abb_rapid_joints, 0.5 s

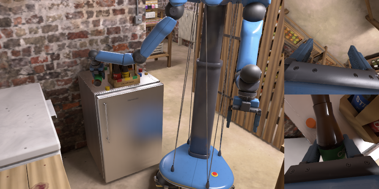R joints 81 30 66 -25 -92 -100, 70 -772 934, -41 -12 -90, -29 96 0, 59. L joints 0 28 94 0 -109 0, 621 214 1050, 23 0 -97, 0 100 0, 94. Torso joints 770. Base. Camera 1569 129 1626, -84 -31 -44, -34 94 -1
T_ROB_R: MoveAbsJ [81.4,30.2,65.8,-25.0,-91.9,-99.9], vmax, fine, tool0;
T_ROB_R: g_MoveTo 59.1;
T_ROB_L: MoveAbsJ [0.0,27.7,94.4,0.1,-109.0,-0.1], vmax, fine, tool0;
T_ROB_L: g_MoveTo 94.0;
Set_torso [770.4];
Set_base [0.0,0.0,0.0];

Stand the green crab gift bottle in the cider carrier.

T_ROB_R: MoveAbsJ [73.0,22.7,67.9,-53.8,-81.3,-96.8], vmax, fine, tool0;
T_ROB_R: g_MoveTo 49.3;
T_ROB_L: MoveAbsJ [0.1,27.6,94.4,0.2,-108.9,-0.2], vmax, fine, tool0;
Set_base [-0.2,-0.1,0.0];
